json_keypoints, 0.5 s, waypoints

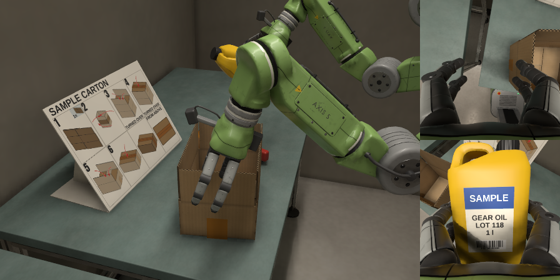R 531 -261 282, 61 31 -73, 48 -88 3, 109, tips 18 -63 147, 18 63 146, -18 63 147, -18 -63 146. L 559 266 218, 34 1 -94, 1 -100 0, 91, tips 18 54 146, 18 -53 146, -18 -54 147, -18 54 147. Base. Camera 452 887 651, 15 -87 -47, -99 -17 -1
{"right": {"points": [457.8, -297.1, 370.1, 499.7, -203.7, 280.0, 561.8, -317.3, 284.2], "thumb": [18.4, -62.6, 147.1], "index": [18.4, 62.8, 146.4], "middle": [-18.4, 63.0, 146.6], "ring": [-18.4, -62.6, 146.3]}, "left": {"points": [518.2, 264.9, 330.8, 559.8, 210.0, 217.9, 558.1, 321.3, 218.0], "thumb": [18.3, 53.8, 146.1], "index": [18.4, -53.5, 146.4], "middle": [-18.4, -53.7, 146.6], "ring": [-18.4, 53.7, 146.5]}, "base": [0.0, 0.0, 0.000]}

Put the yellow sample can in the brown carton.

{"right": {"points": [512.0, -143.4, 381.3, 500.7, -58.6, 279.5, 600.5, -114.4, 286.4], "thumb": [18.5, -26.4, 146.9], "index": [18.4, 4.9, 139.4], "middle": [-18.4, 6.8, 141.6], "ring": [-18.4, -4.4, 138.6]}, "left": {"points": [518.0, 265.3, 330.7, 559.6, 210.4, 217.8, 558.0, 321.7, 217.9], "thumb": [18.3, 54.0, 146.1], "index": [18.4, -53.1, 146.4], "middle": [-18.4, -53.8, 146.1], "ring": [-18.4, 53.8, 146.1]}}
